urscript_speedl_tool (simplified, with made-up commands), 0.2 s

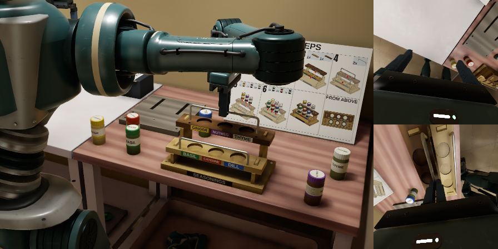R 104 456 992, 0 100 1, -41 1 -91, 4. L -397 327 1284, 0 100 0, 99 0 -16, 110. Base. Camera 1446, 1 45 89, 100 -2 0

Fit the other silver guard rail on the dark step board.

right: speedl(in_tool([-0.004, 0.000, 0.002, 0.00, 0.00, 0.00]), a=5)
right: rq_move(254)
left: speedl(in_tool([0.000, 0.000, 0.000, 0.00, 0.00, 0.00]), a=5)
left: rq_move(0)
set_base([0.000, 0.000, 0.00])
